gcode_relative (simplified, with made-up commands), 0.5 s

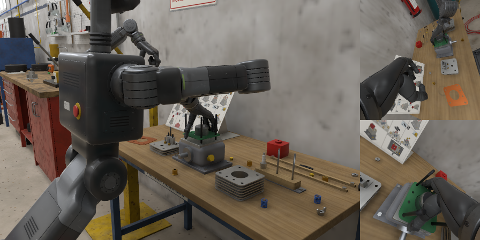R 422 9 879, 1 6 -100, 100 -1 1, 96, tips 15 -22 118, 21 107 124, 4 105 125, -12 105 121, -28 99 105. L 410 364 1114, 0 0 -100, -50 87 0, 21, tips 17 -22 106, 17 -72 107, 6 -44 74, -10 -41 66, -22 -39 60. Base. Camera -352 -892 1233, 58 78 -24, 80 -60 -1

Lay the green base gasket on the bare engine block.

T1 G91 G1 X0.2 Y-0.5 Z-0.4
T1 M100 (thumb) -0.3 -6.0 -3.9
T1 M100 (index) -0.1 8.8 -4.0
T1 M100 (middle) 0.0 5.1 -2.1
T1 M100 (ring) -0.2 5.5 -1.8
T1 M100 (little) 0.3 0.4 -1.3
T2 G91 G1 X0.0 Y0.0 Z0.0 A0.0 B0.0 C0.0 S21.4
